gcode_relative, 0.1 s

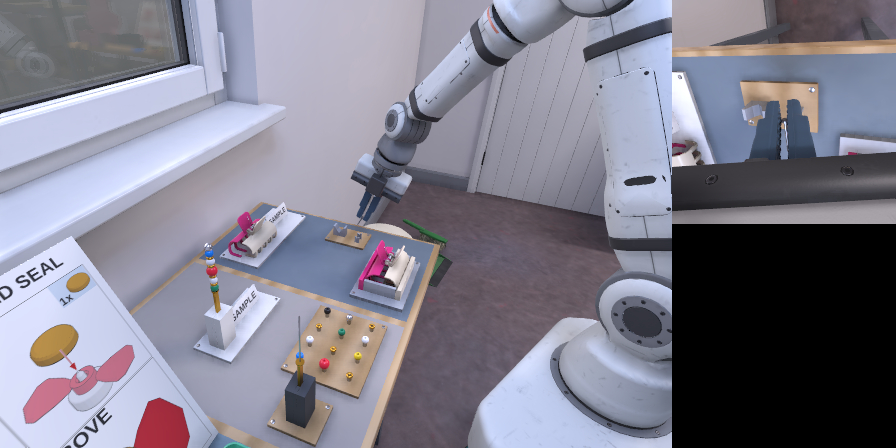R 579 3 61, 28 14 -95, -85 -43 -31, 5. Base. Camera 44 574 517, 63 -57 -53, -66 -75 3

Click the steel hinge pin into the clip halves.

G91 G1 X0.0 Y0.0 Z0.0 A0.0 B0.0 C0.0 S0.0
